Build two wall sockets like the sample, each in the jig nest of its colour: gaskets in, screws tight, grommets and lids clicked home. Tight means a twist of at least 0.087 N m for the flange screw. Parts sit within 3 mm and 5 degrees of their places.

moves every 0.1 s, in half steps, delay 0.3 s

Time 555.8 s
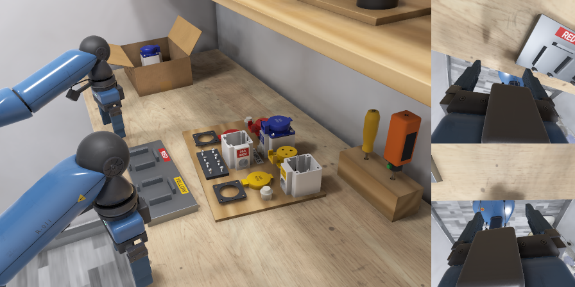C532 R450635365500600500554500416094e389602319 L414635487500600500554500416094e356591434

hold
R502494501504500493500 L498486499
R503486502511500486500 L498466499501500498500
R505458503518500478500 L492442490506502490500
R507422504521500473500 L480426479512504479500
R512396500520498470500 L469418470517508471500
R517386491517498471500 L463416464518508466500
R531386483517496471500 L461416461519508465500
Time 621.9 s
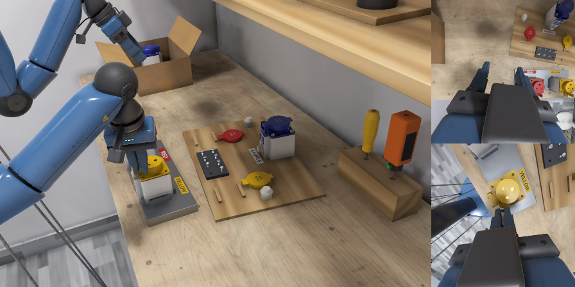C532 R447622418498597525600500510008e393595355 L438591511551585513525500403058e363595465

R502506501
R501504503
R500504504
R498506503
R500508500
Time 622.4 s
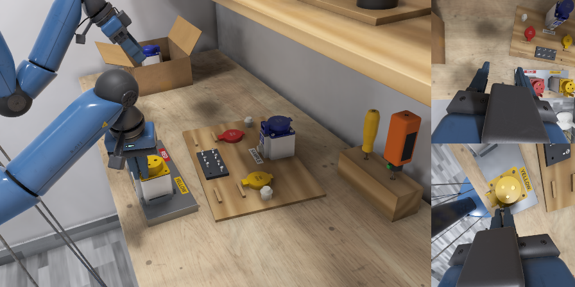C532 R447625418498597525600500510008e391594354 L438591511551585513525500403058e363595465

R501510498
R500510500
R500508500
R500504500
hold
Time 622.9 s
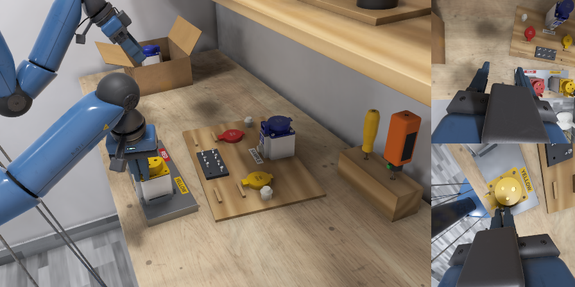C532 R447627418498597525600500510008e391594354 L438591511551585513525500403058e363595465

hold
R500500500500500500509
hold
hold
R500498500
hold
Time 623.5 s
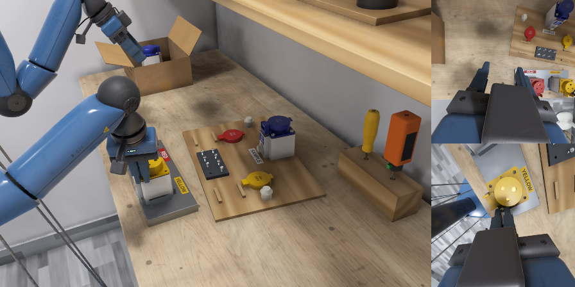C532 R447628418498597525600500510008e391594354 L438591511551585513525500403058e363595465

hold
R500492500
R500470500
R509452505
R530446520
R551460535
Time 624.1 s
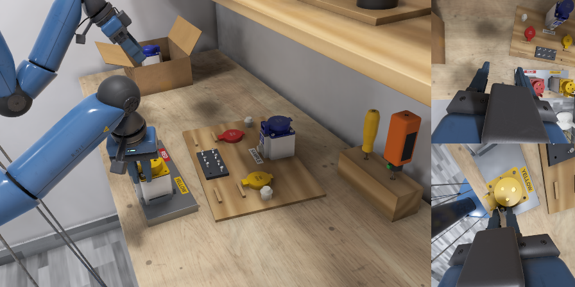C532 R447627418498597525600500510017e391594354 L438591511551585513525500403058e363595465

R569502545
R579540551
R581554552
R581554552498502499500
R581554552
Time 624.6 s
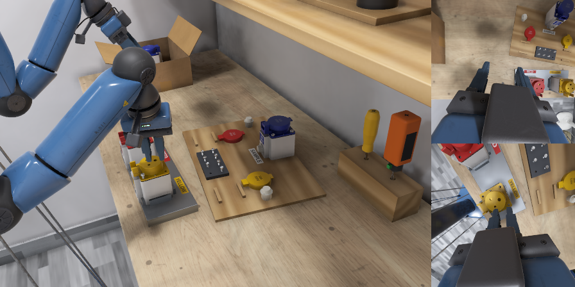C532 R457618425498597525600500510017e403595364 L438591511551585513525500403058e363595465

R577552550
R573550545
R564544540
R547534530
R529520517
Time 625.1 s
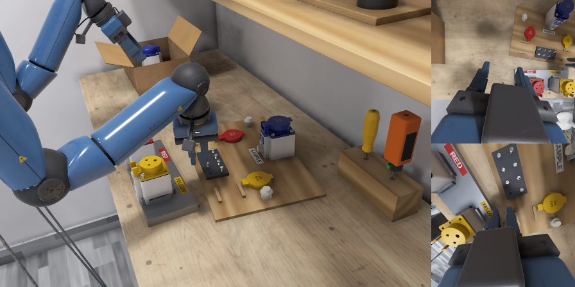C532 R479633440497597524600501509017e420592377 L438591511551585513525500403058e363595465

R512508507
hold
hold
hold
R500516500
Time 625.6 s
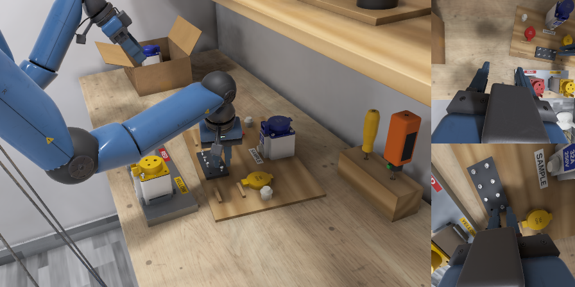C532 R491641447498597524600500509017e429587384 L438591511551585513525500403058e363595465

R500528500
R498530499
R498524499
R498514499
hold
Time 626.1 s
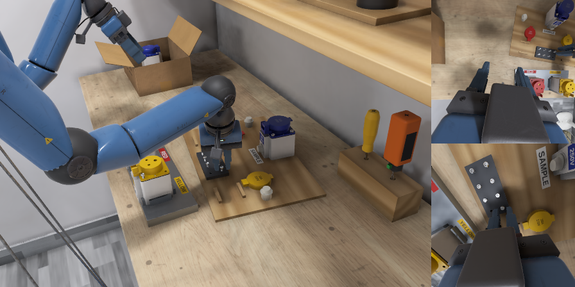C532 R491643447498597524600500509017e429588384 L438591511551585513525500403058e363595465

hold
hold
R500498500502500501490
hold
R501500498
hold
